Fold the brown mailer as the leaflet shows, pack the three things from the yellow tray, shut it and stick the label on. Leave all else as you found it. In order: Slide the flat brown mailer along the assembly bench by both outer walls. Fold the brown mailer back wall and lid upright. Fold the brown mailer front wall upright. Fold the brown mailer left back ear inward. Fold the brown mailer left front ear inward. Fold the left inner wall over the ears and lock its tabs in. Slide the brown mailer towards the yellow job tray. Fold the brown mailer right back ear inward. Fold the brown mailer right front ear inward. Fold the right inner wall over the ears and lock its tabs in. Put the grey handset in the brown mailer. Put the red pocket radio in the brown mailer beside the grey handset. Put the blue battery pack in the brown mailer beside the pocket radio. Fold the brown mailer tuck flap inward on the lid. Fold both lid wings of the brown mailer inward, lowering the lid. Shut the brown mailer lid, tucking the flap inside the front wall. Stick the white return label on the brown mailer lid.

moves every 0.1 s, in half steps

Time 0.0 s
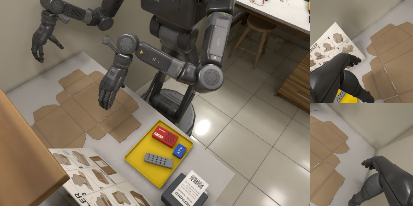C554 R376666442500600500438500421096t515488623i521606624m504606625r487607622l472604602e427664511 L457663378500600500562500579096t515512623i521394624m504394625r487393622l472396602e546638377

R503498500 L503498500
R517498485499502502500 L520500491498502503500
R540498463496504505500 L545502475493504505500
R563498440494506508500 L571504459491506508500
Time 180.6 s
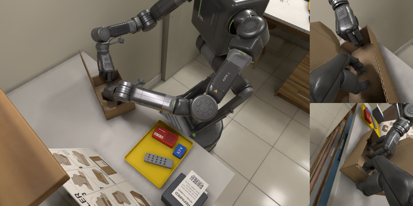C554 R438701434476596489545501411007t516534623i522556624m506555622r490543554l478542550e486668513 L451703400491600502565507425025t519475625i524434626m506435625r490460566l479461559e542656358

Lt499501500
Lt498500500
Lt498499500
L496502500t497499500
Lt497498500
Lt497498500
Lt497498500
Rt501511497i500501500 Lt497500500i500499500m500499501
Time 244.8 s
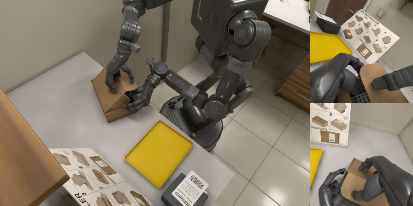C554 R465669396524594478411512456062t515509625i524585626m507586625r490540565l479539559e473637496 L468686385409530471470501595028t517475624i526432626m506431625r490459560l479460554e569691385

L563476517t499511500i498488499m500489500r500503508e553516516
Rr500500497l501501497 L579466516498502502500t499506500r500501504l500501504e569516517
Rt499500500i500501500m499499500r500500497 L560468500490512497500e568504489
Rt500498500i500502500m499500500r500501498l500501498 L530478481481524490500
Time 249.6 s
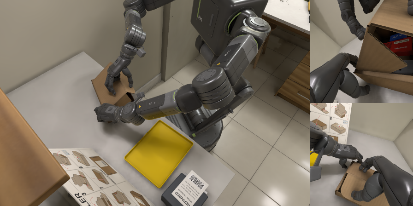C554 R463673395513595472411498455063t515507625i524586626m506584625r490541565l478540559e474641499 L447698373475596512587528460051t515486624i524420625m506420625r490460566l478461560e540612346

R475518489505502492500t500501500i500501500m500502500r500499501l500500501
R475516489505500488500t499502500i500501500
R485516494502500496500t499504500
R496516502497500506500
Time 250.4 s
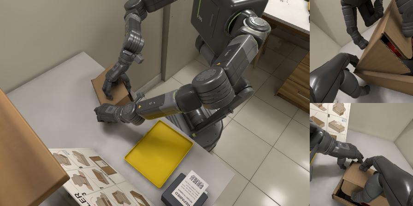C554 R460679393509595470411495455068t515504624i524586626m507588625r491540566l478540560e475643498 L447698373475596512587528460052t515486624i523420625m506420625r490460566l478461560e540612346

Rt500510501m499498501
Li501502500
Rt500510500m499497501 Li501502501
hold
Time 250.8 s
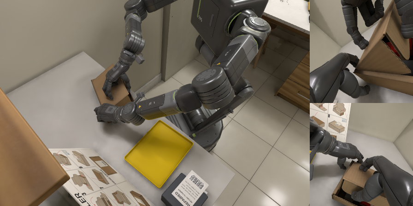C554 R460679393509595470411494455066t515506625i524586626m507588626r491540566l478540560e475643498 L447698373475596512587528460051t515486624i524420625m506420625r490460566l478461560e540612346

Rt500510500
Rm499497500 Li500502500
R498504504
Rm499496500
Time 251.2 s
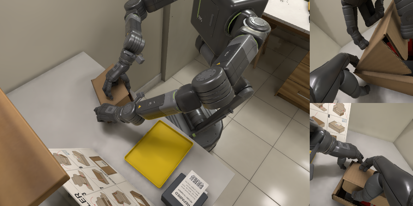C554 R460679393508595470411494455064t515507625i524586626m506587626r491540566l478540560e475643498 L447698373475596513587528460051t515486624i524420626m506420625r490460566l478461560e540612346

Rt501510499
R498506504
R500514504498502502500
R502524504498502504500m499496500 Li500502499
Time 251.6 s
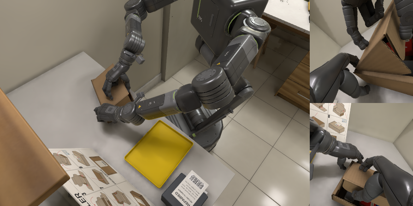C554 R460680393507595469411492456062t515509624i524586626m506587625r491540566l478540560e475644499 L447698373475596513587528460051t515486624i524420626m506420625r490460566l478461560e540612346

R505530507500502498500t501508500m499496500
R509532507505502492500t501507500
R509530509510500485500 Li500502500
R509524509510500481500m498495502
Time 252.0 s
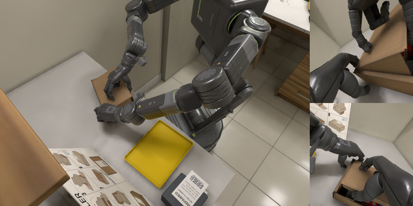C554 R461683394507595469411493456065t514507624i524586626m507588623r491540566l478540560e475646499 L447698373475596512587528460051t515486624i523420625m506420625r490460566l478461560e540612346

R505520507
R504518504505500488500m498492503 Li500503500
Rt502512500m498490503
hold
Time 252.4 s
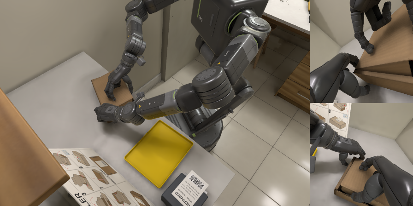C554 R462683394511595471410497456069t514504624i524586626m507590624r491540566l478540560e475646499 L447698373475596512587528460051t515486624i523420625m506420625r490460566l478461560e540612346

Rt503514500m498488502 Li501502500
Rt503516500
Rm498487502
R502518504505502490500t503512501i500506500m498492502
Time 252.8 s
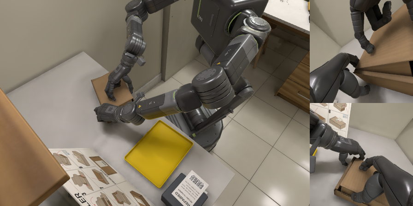C554 R462683394511595471410496456070t514503624i524586626m507590626r491540566l478540560e475646499 L447698373475596512587528460051t515486624i524420625m506420625r490460566l478461560e540612346

R502518504508502483500t503506502i500511500m497499503
R504520504512500477500t503504502m497500502
R504516504513500475500t502504501m497501501
R505506507510500479500t499493500m498503500
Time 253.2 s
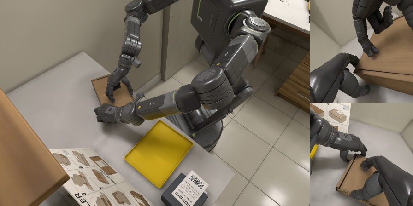C554 R463685394520595476411508456072t517507626i524596626m505591627r491540566l478540560e476645497 L447698373475596513587528460051t515486624i524421625m506420625r490460566l478461560e540612346

R509504509508502483500t498491499m499503500
R509506509505502487500t498491499m499503500
R509510509t499495499m499501500
R509512509m499500499
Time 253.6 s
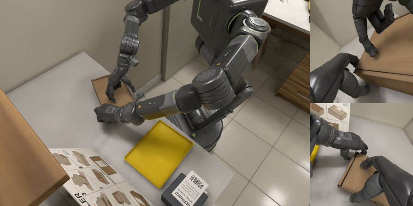C554 R464684395527594478411515457085t515497625i524597626m506598626r491540566l478540560e476644496 L447698373475596512587528460051t515486624i524421625m506420625r490460566l478461560e540612346

hold
Rm499497500
Li500501500
Rm498495501
R505508507
Rm498494502 Li500500501
R505508507502500496500
L502496500t500498500m500501500
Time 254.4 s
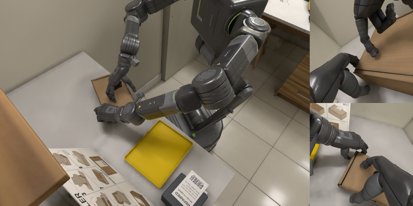C554 R464685396527594478411515457087t515496625i524597626m507600625r491540566l478540560e476645497 L447698373475596513587528460051t515486624i524420626m506420625r490460566l478461560e540612346

R505488507t500503500i500496500m499494501e494486497 L501484490t500493500i500501499m500507500
R507462511502498496500 L499464476t500488500i500501499m500511500
R491450523500488502500t500503500m500496500 L508434467500498502500t500489500m500511500
R472458539497478510500t500503500i500496500m501496500 L522410466500496504500t500495500i500505500m500501500r500499499
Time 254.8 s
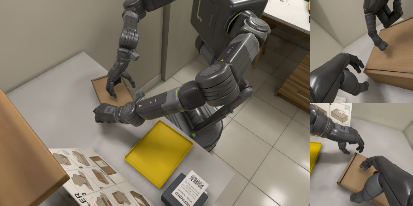C554 R464679397527594480413515454079t515499625i524593626m506594626r491540566l478540560e474641498 L447692368475596512587528460036t515476624i524421625m506430625r490460566l478461560e542607345

R456474552495470513500 L550418463499488508500t500502500i500501500m500500501r500499500
R452484553494466515500t500503500i500496500m500496500 L578444462496478516500t500498500i500506500m500503500
R450490553494466517500i500496500m500495500 L599468458496472520500i500505500
R452490549494466517500t500502500 L605476457496470522500
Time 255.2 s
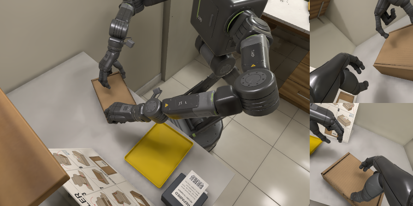C554 R453675409520596482426503432070t515503625i524588626m506588626r491540566l478540560e471640511 L463678359462592505589538474028t515474624i524428625m506433625r490459566l478461560e565603335

R450490553492466515500t500502500i500496500m500495500 L605482459495468524500i500505500m500501500
R448492555492466515500t500502500i500496500m500495500e498492556 L603482459495466524500i500505500
R448494555494466515500t500502500i500496500m500495500 L603482457495466524500t500496499i500502500m500502500
R448492555494466517500t500502500i500496500m500494500 L603480457495466524500t501484495i499506498m500508497r500500497l501499498
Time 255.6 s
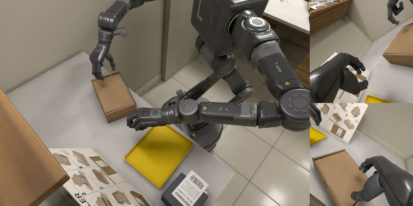C554 R442674420514597482445492417063t515505625i524583626m506582626r491540566l478540560e471638523 L484674349447584491585553493023t515471624i524432625m506434625r490459566l478461560e598618332

R448492553494466517500t500502500i500495500m500494500 L605484457493468523500t500501500i500501500m500499500r500501500l501500500
R448492553494466517500t500502500m500494500 L603484459493468523500m500497501
R450492553494466515500t500503499i500495499m500494499 L603490461495468524500r500500501l500500501e589484532
R450492555492466515500i500495500m500494500e500506514 L601498461495468524500e579490535
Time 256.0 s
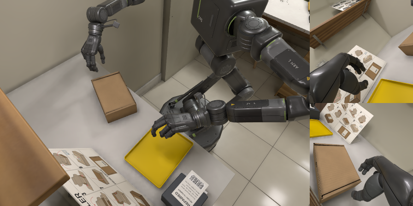C554 R431673430507598480468483407053t515508624i524577625m506575625r491540566l478540560e471639530 L506672339438574474574566510024t515473624i524433625m506433625r490460566l479461559e620616338

R450492553494466517500t500504500i500495500m500494500e503502512 L599506460495468524500
R448490553494466517500t499506500i500496500m500495500e501496506 L599508460495468526500
R457496546494470515500t500506500i500495500m500494499 L599518462495468524500
R466494537495476512500t500506500i500495500m500494500 L599518460496468522500e517486512
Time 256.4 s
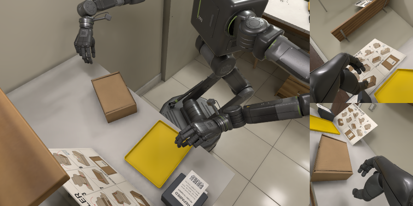C554 R422671440501597476492476403041t515514624i524572625m506568625r491540566l478540560e472639532 L526674330434561457557579524025t515473624i524433625m506433625r490460566l479461559e631614344

R480498522497486508500t500505500i500495500m500495500 L599518458496468522500e492480497
Rt500505500i500495500m500495500 L599520458493466523500e472484483
Rt500505500i500495500m500494500 L583534455494468521500e447502468
Rt500505500i500495500m500495500 L566552449496472518500e430528462
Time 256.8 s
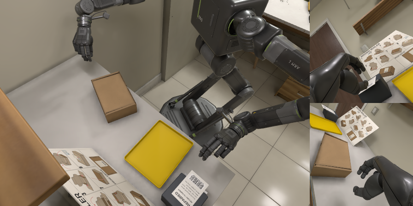C554 R420671442500597476496476403028t515520624i524565625m506561626r491540566l478540560e472639531 L546678320436549441537587532025t515473624i524433625m506433625r490460566l479461559e627612342

Rt500505500i500495500m500495500 L531562451497480512500
Rt500505500i500495500m500494500 L502564462497488506500
Rt500505500i500495500m500495500 L488542479
Rt500505500i500495500m500494500 L492516495
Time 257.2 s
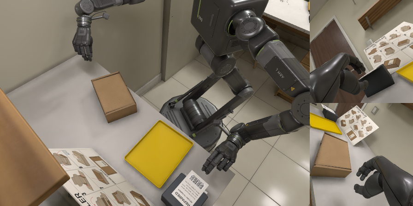C554 R420671441500597476496476403016t515525624i524559626m506554626r491540566l478540560e472639531 L547689313438545436531589533025t515473624i524433625m506433625r490460566l479461559e614620336

Rt500506500i500495500m500495500 L498502502
Rt500506500i500494500
Rt500506500i500494500
Rt499506500i500495500
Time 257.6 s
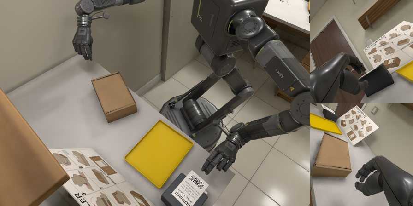C554 R420671442499597476496476403004t516532624i524553626m506550626r491540566l478540560e472639531 L547689313439545435531589533025t515473624i524433625m506433625r490460566l479461559e614620336

Rt499506500
R500498502t500506500 L498498502
Rt500506500 L498498502
Rt500506500
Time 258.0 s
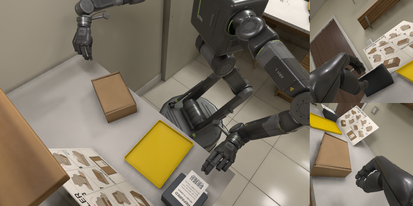C554 R420671442500597476496476403000t515539625i524551626m506550626r491540566l478540560e472639531 L547689313439545435531589533025t515473624i524433625m506433625r490460566l479461559e614620336

Rt500503499i500498499m500499499
Rt501510496i499495498m500495497r500501499l501500499
Rt502519492i497491496m499491495r500500497l501500498
Rt504532483i495485492m498485490l501500497
Rt503523490i497489495m498489494r500500497 L489498489
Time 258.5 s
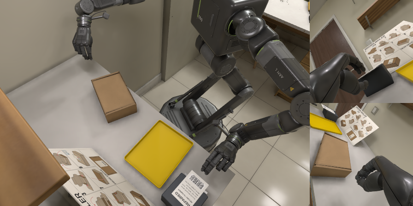C554 R420671442499597476496476403000t515544623i523549625m506548624r491540564l479540558e472639531 L547689313439545435531589533025t515473624i524433625m506433625r490460566l479461559e614620336

Rt502514494i498493497m499494496r500500497l501500497 L471498473
Rt500503498i499498499m499499499 L462498464
Rt499499499i499500500m498501500r499500497l500500498 L465496466
Rm499501501r499500497l500500498 L478496480
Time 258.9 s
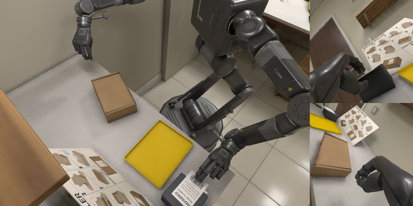C554 R420671442499597476496476403000t516542623i525550625m506549624r490540560l479540555e472639531 L540689305439545435531589533025t515473624i524433625m506433625r490460566l479461559e612621335

Rr499501498l500501499
Rr500502500
hold
Rr500501501l500500501
hold
Rt501502500 L502498502500502500500
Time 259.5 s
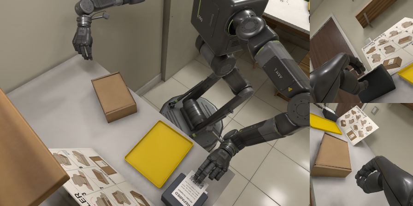C554 R420671442500597476496476403000t515542623i524550625m505549625r490541560l479541554e472639531 L539689305439545435531589533025t515473624i524433625m506433625r490460566l479461559e611622335

Rm501499500 L502496502
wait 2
Rm500499499
Ri499498499
Lt500496500i500504500m500504500
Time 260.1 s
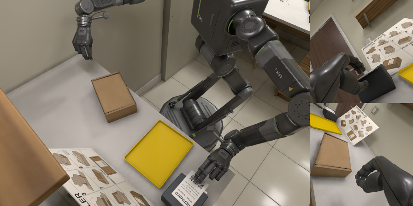C554 R420671442500597476496476403000t516542623i524550625m506549625r490541560l478541555e472639531 L539689305438545436531589533025t515473624i524433625m506433625r490460566l479461559e612621335

Lt500495500i500505500m500505500
Li500505500m500505500
Lt500496500i500505500m500505500
Lt500497500i500505500m500505500
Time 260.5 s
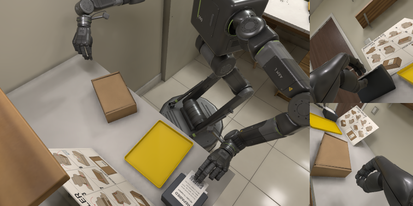C554 R420671442500597476496476403000t516542623i524550625m506549625r490541560l478541555e472639531 L539689305438545436531589533014t515468624i524439625m506439626r490460566l479461559e612621335

Lt500497500i500505500m500505500
Lt500496500i500505500m500506500
Lt500496500i500505500m500506500
Lt500496500i500505500m500506500
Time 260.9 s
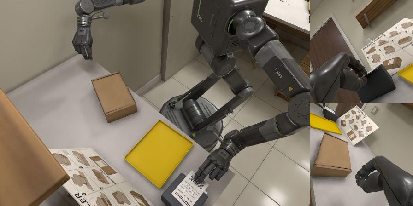C554 R420671442499597476496476403000t516542623i524550625m506549625r490541560l478541555e472639531 L539689305438545436531589533003t515463624i524445626m506445626r490460566l479461559e612621335

Lt500496500i500501500m500500499
Lt500496500
Lt500495500
L502492504t500496499i499503499m500502499
L505476509t501485494i498511496m499509496r500500498l500500499
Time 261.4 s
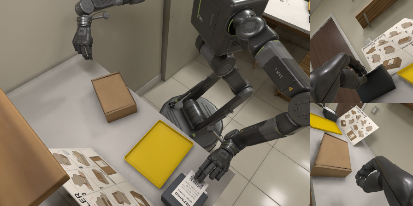C554 R420671442499597476496476403000t516542623i524550625m506549625r490541560l478541555e472639531 L540689305438545436531589533001t515460625i524444626m506444625r490460566l479461559e612621335

L511456513t503474487i496517493m499515493r500500497l500500497
L518432522t504467481i495519491m498518490l501500497
L524416525t504470483m498516491r500500497
L524408525t504470483i495517492m497516491r500500497l501499498e563438535
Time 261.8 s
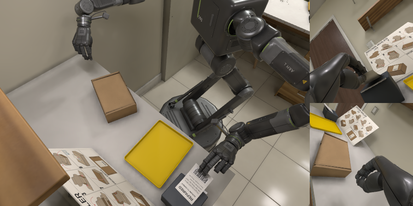C554 R420671442500597476496476403000t516542623i524550625m506549625r490541560l478541555e472639531 L543677308438546436531589533000t516457623i527449625m508447625r490460563l479461557e623613339

L522414522i493515493m497517490l500500498e558440538
L516428520t504469483r500500497l500500498
L511446513i495516492l500500498
L505472507t506470484i499519491m499515491r500499497l500499498
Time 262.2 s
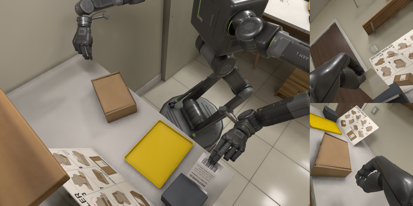C554 R420671442500597476496476403000t516542623i524550625m506549625r490541560l478541555e472639531 L546663312438546436531589533000t515457623i519447625m506448624r491460560l479461554e633602347

hold
hold
Lt503470484r499499498l500499498
hold
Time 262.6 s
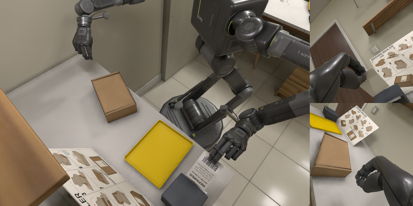C554 R420671442499597476496476403000t516542623i524550625m506549625r490541560l478541555e472639531 L547661312438545436531589533000t516457623i523447625m506448624r490459557l479459552e634602347

L491498511
L468498533500502500500
L446496555500506502500r500498499
L428496573500508502500
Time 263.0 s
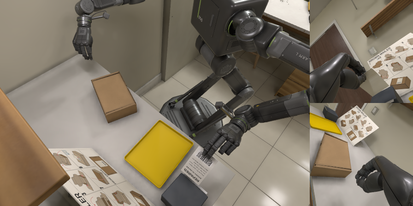C554 R420671442499597476496476403000t516542623i524550625m506549625r490541560l478541555e472639531 L541661318437545437532589532000t516457623i523447625m506448624r490458556l478459551e631605345

L419498580498508500500
L417498582498508500500
L417496582500510500500
L417494582500510502500
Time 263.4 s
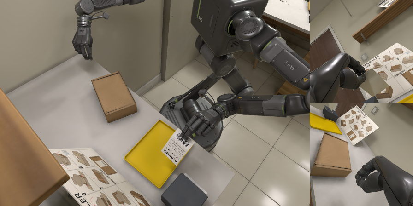C554 R420671442499597476496476403000t516542623i524550625m506549625r490541560l478541555e472639531 L524661335433545441533589530000t516457623i523447625m506448624r490457555l478459551e618615337

L419496582500510502500
L419498582500508500500
L419496584498508500500e391560486
L417498584498510502500
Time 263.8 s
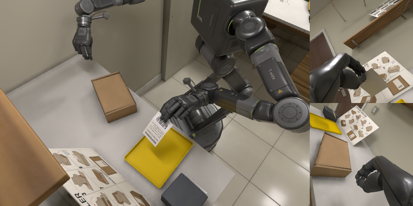C554 R420671442499597476496476403000t516542623i524550625m506549625r490541560l478541555e472639531 L506660352429544445535590528000t516457623i523447625m506448624r490457555l478459551e598629333

L419500582500510502500
L419504582500508500500
L419504584500508500500e387548524
L419506582500510500500e390540532
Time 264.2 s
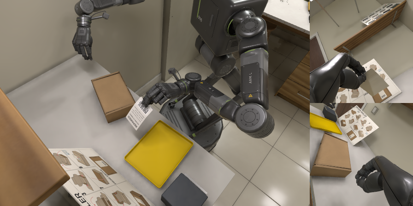C554 R419671442500597476496476403000t516542623i524550625m506549625r490541560l478541555e472639531 L491661366426544449536590525000t516457623i523447625m506448624r490457555l478459551e574640336

L421506582498510502500t502471484e395536539
L421508582498508502500e403536546
L419508582500508502500e408532552
L421508580500510500500e418526556
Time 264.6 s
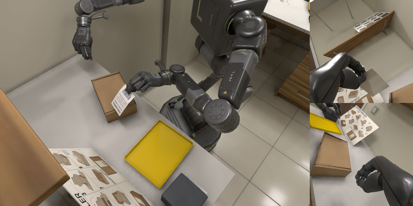C554 R419671442499597476496476403000t516542623i524550625m506549625r490541560l478541555e472639531 L471663386423543453536590522000t515457623i523448625m506448624r490457555l478459551e553647345

L421508582500510500500e421522558
L421506580500510500500e425518562
L425506576500508502500e433514561
L439506564500508502500e446512555
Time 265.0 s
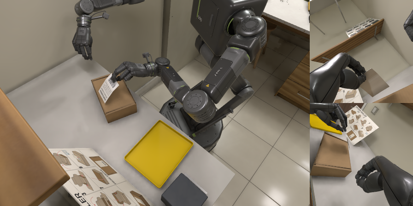C554 R419671442500597476496476403000t516542623i524550625m506549625r490541560l478541555e472639531 L454665403420542458537591520000t515457623i523448625m506448624r490457555l478459551e538651358

L455504547e463508540
L479500524500504500500
hold
L504500498
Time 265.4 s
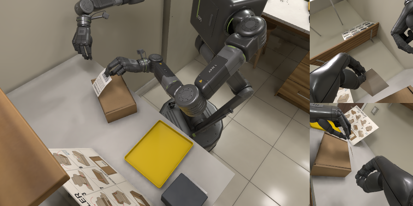C554 R419671442500597476496476403000t516542623i524550625m506549625r490541560l478541555e472639531 L448666409418542460538591518000t515457623i523448625m506448624r490457555l478459551e533652364

hold
L504502500
L515512510
R505498490 L524522517
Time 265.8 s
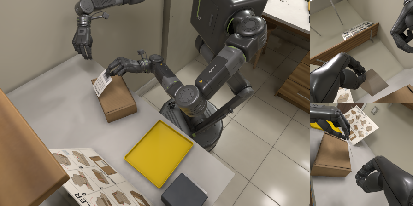C554 R419671442500597476496476403000t516542623i524550625m506549625r490541560l478541555e472639531 L449667410418542461538591518000t515457623i523448625m506448624r490457555l478459551e533653364

R518504466 L528530517
R531510439 L525532513500498500500t501471485
R541514418 L523536511e503518512
R542514410 L523536511
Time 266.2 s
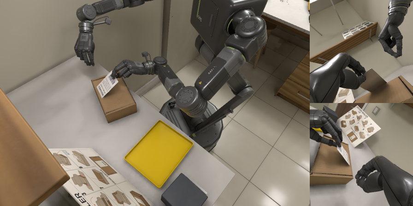C554 R423673434500597476496476403000t516542623i524550625m506549625r490541560l478541555e471641525 L453673413419542460538591519000t515457623i523448625m506448624r490457555l478459551e534658367

R542516408 L521536508
R544518410500500500500 L517532508
R543526420e504506444 L512518503
R537530434
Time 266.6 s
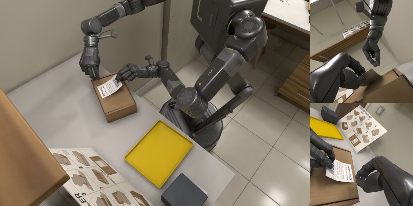C554 R433678413500597476497476403000t516542623i524550625m506549625r490541560l478541555e472642513 L457681415419542460538591519000t515457623i523448625m506448624r490457555l478459551e536662368

R527534453 L502498500
R521532470
R512518485
R504504496
